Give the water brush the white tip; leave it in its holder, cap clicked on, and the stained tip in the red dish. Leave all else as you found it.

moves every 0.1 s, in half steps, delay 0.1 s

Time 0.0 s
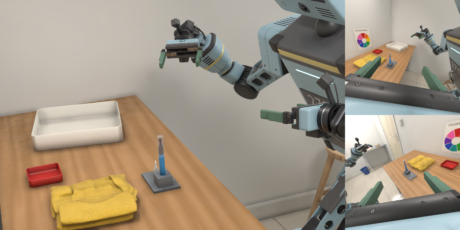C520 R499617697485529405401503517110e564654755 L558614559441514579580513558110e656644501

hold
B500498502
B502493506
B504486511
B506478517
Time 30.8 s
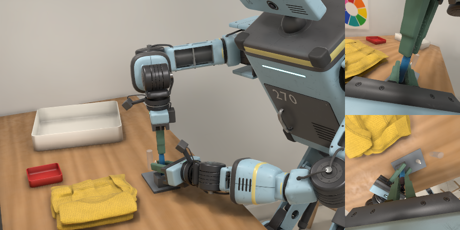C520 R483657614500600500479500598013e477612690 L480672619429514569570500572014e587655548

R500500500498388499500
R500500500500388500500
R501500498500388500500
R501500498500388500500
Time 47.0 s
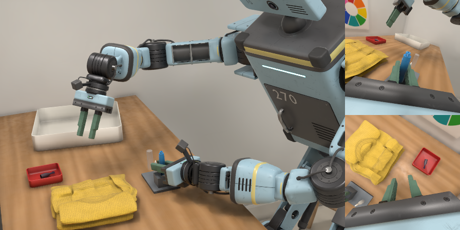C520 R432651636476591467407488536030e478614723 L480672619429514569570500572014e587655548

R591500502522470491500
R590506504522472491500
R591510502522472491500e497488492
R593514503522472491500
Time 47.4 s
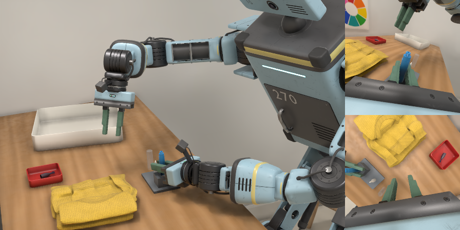C520 R449652637485596476402489517030e478613723 L480672619429514569570500572014e587655548

R590518504522470491500
R586524504521472490500
R572524501519476489500
R553522498515480492500
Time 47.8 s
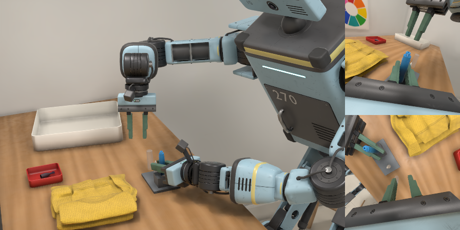C520 R467656637495599490400494494030e477612719 L480672619429514569570500572014e587655548

R539524491512486495500
R532528485508490497500
R526536475505492498500
R520542470504494497500
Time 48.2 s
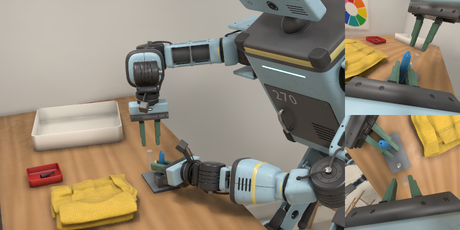C520 R476662635499600498401498484030e476614714 L479672619429514569570500572014e587655548

R511534474504496497500
R506522485503496499500
R502510492
R502506496
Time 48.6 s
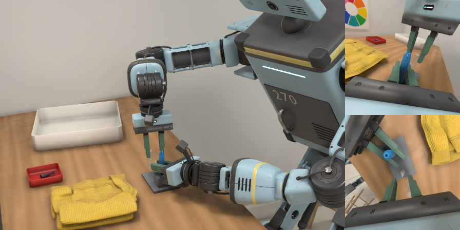C520 R478668630500600500402500480030e476617707 L479672619429514569570500572014e587655548

hold
hold
hold
R498508499500500500496
R498520499
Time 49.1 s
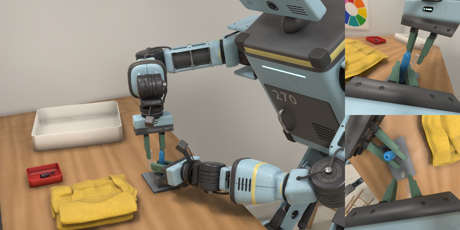C520 R478669630500600500402500480029e476618707 L480672619429514569570500572014e587655548

R498538499
R498548499
R499544497
R501534498
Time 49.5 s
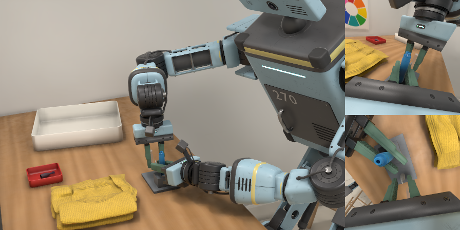C520 R478677630500600500402500481026e477621707 L479672619429514569570500572014e587655548

R500522500
R500514500
R500508500
R500504500
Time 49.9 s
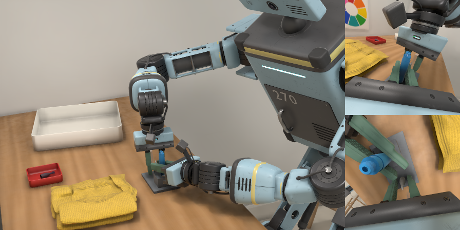C520 R478681630500600500402500480026e477624706 L479672619429514569570500572014e587655548

R500502500
R500502500500500500474
R500500500
hold
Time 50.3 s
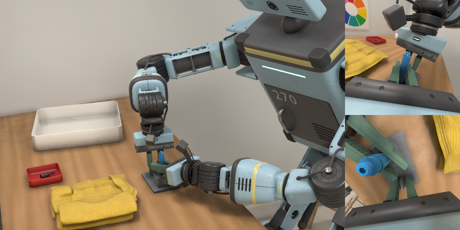C520 R478682630500600500402500480013e477624706 L480672619429514569570500572014e587655548

hold
R500498500
R500486500
R500470500e497480501
R500446500500492500500e496468500
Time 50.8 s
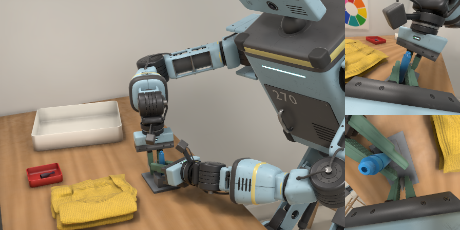C520 R478680630500600500402500480013e477622706 L479672619429514569570500572014e587655548

R500426500500484500500
R500408500500478500500
R501404498500478500500
R503424490500480500500
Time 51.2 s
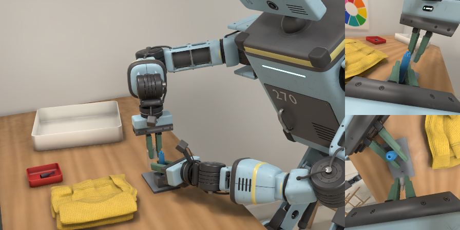C520 R478666630500600500404500470013e476616706 L480672619429514569570500572014e587655548

R507450479501480498500
R514472460503478499500
R521484446502474501500
R523494442499474502500
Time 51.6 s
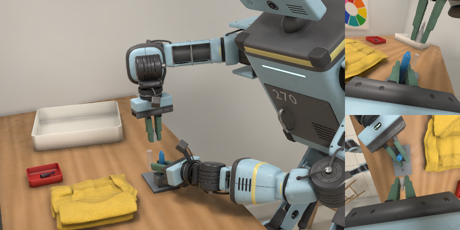C520 R480653623500600501411501454013e476610697 L479672619429514569570500572014e587655548

R520500447497478501500
R513510466498488499500
R506516485500496500500
R500514496
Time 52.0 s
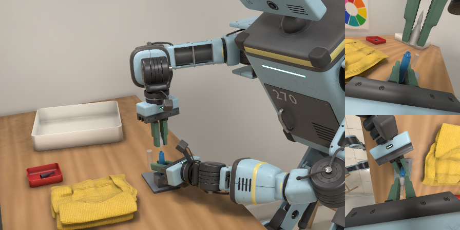C520 R483653614500600500418500443013e477610690 L480672619429514569570500572014e587655548

R500508500
hold
hold
hold
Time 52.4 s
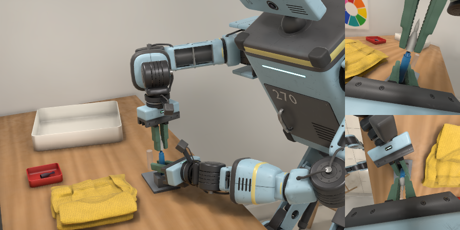C520 R483655614500600500418500442013e477611690 L479672619429514569570500572014e587655548

R501504498
R501508498
R501510498
R500510500
R500508500
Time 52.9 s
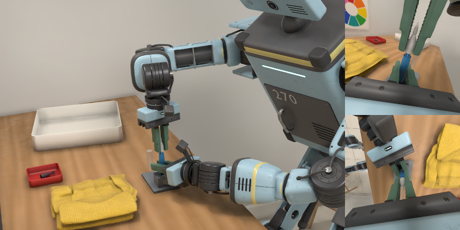C520 R484657614500600500418500442013e477612690 L480672619429514569570500572014e587655548

R500506500500506500500
R500506500500546500500e499494502
R500506500500588500500
R500506500500608500500
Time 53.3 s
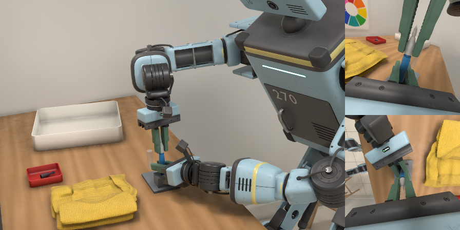C520 R484657614500600500407500462013e477611690 L480672619429514569570500572014e587655548

R500506500500614500500
R502506501500614500500
R502506501500614500500
R503506499500614500500
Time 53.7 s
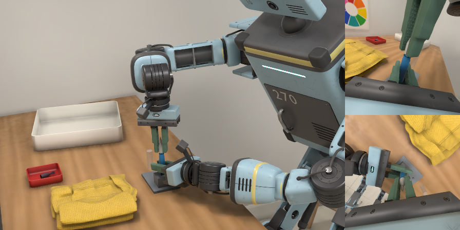C520 R483657614500600500405500533013e477612690 L480672619429514569570500572014e587655548

R503506499501614498500
R503506499501614498500
R503506499500612500500
R503506499500614500500e500500500
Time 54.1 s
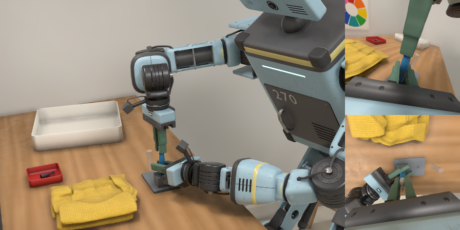C520 R483657614500600500471500596013e477613689 L480672619429513569570500572014e588656548

R503504499498614499500
R503504499498614499500
R503504499499614497500
R504504497499614497500
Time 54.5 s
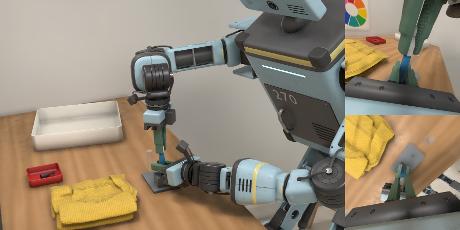C520 R483657614499600500542500591013e477613690 L480672619429513569570500572014e587656548

R504504497500604500500
R504504497500568500500
hold
hold
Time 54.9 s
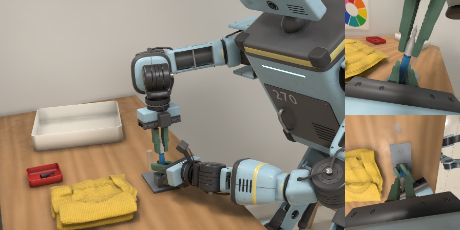C520 R483657614499600500590500543013e477614689 L480672619429513569570500572014e588656548

hold
R501504498498500499511
hold
hold
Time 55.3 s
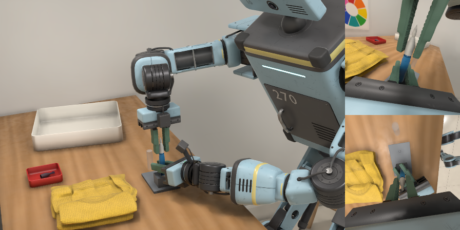C520 R484658614500600500591500541024e477615689 L480672619429513569570500572014e588656548

R500500500
R500500500500476500500
R500500500500432500500
R500500500500400500500
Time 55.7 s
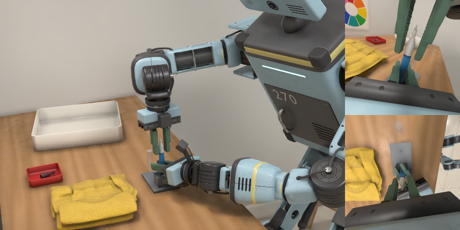C520 R484658614500600500579500561024e477615689 L480672619429514569570500572014e587655548

R500498500500390500500e499490502
R500498500500388500500
R500500500500388500500
R500502500500390500500
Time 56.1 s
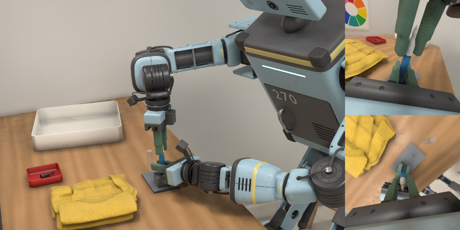C520 R484658614500600500520500598024e477613690 L480672619429514569570500572014e587655548

R500500500500388500500
R500500500500388500500
R500500500500388500500
R500500500500388500500
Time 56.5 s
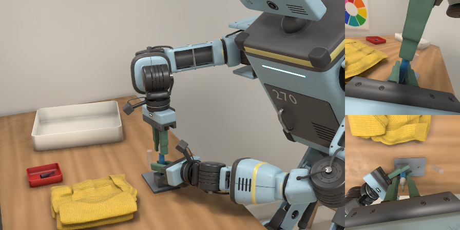C520 R484658614500600500441500581024e477613690 L480672619429514569570500572014e587655548

R500498500500388500500
R500500500500388500500e499490502
R500500500500388500500
R500500500500388500500
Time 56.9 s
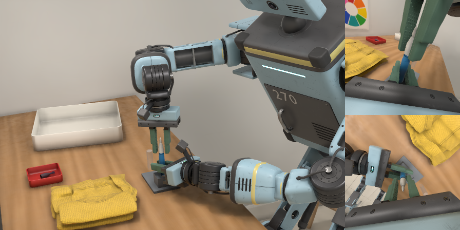C520 R484658614500600500400500501024e477612690 L480672619429514569570500572014e587655548

R502500501500388500500
R500500500500388500500
R500500500501388498500
R500500500501388498500
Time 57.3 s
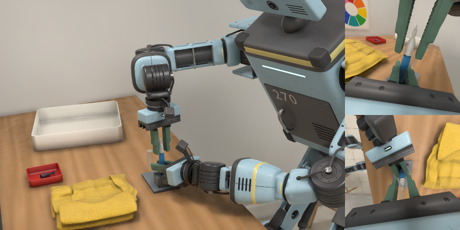C520 R484658614500600500432500427024e477612690 L480672619429514569570500572014e587655548

R500500500500388500500
R500500500500388500500
R500500500500388500500
R500500500500388500500
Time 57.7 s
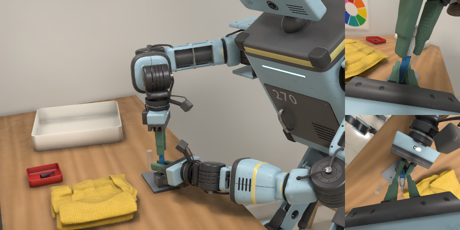C520 R484658614500600500508500400024e477612689 L480672619429514569570500572014e587655548

R500500500500388500500e499492502
R500500500500388500500
R500498500500390500500
R500498500501390498500
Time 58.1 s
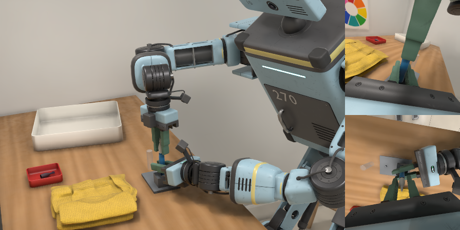C520 R484658614500600500572500431024e477611690 L480672619429514569570500572014e587655548

R500500500501388498500
R500500500500412500500
R500500500500458500500
R500500500500488500500
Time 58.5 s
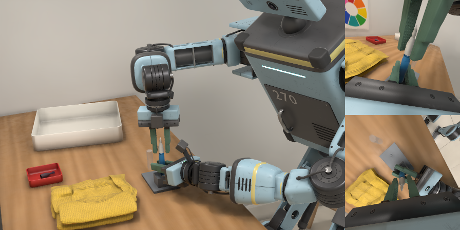C520 R484658614500600500600500494024e477611690 L479672619429514569570500572014e587655548

hold
R500500500500502500476
hold
R500500500500500500500
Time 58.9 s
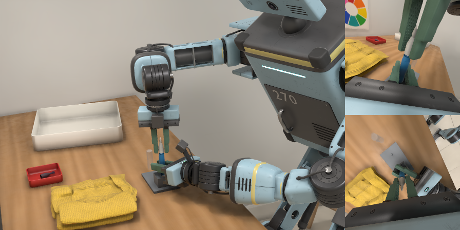C520 R483658614500600500600500494013e477611690 L480672619429514569570500572014e587655548

hold
R500500500500524500500
R500500500500570500500
R500500500500600500500e500496500
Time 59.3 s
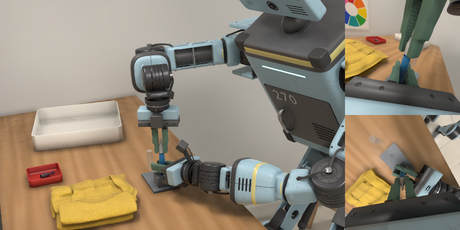C520 R483658614500600500596500471013e477611690 L480672619429514569570500572014e587655548

R502500501500610500500
R502500501500612500500
R503500499500612500500
R503500499500612500500
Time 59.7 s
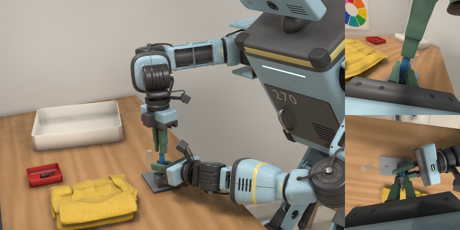C520 R483658614499600500553500415013e477611690 L480672619429514569570500572014e587655548

R503500499500612500500
R503500499498612499500
R503500499498612499500e500498500
R503500499499612497500
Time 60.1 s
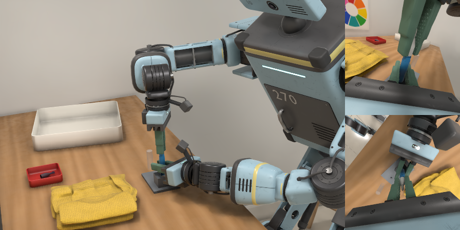C520 R483658614499600500464500407013e477612690 L480672619429514569570500572014e587655548

R503500499499612497500
R503500499500610500500
R503500499500610500500
R501500498500612500500
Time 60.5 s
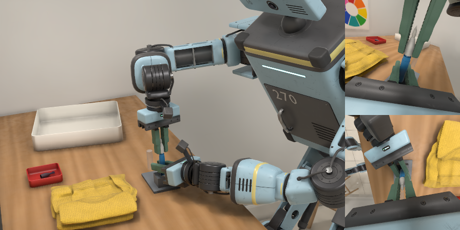C520 R483658614499600500411500454013e477612690 L480672619429513569570500572014e587655548

R501500498500612500500
R501500498498612499500e500498500
R501500498498612499500
R501500498500612500500
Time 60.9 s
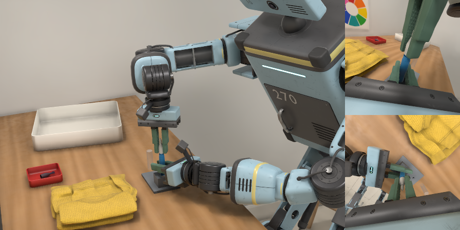C520 R483658614500600500406500535013e477612690 L480672619429514569570500572014e587655548

R501500498500612500500
R501500498498612499500
R500500500498612499500
R500500500498612499500
